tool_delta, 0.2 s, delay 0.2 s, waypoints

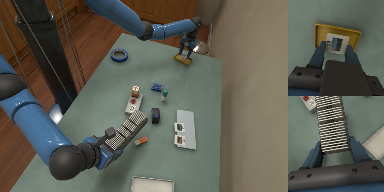R -50 604 230, 37 79 48, 79 0 -61, 62. L 352 723 935, 0 100 0, 80 0 -60, 49. Base. Camera 773, 8 79 61, 99 -11 0

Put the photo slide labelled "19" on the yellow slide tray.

R500500499500500500490 L498500515500500500494 B500500499
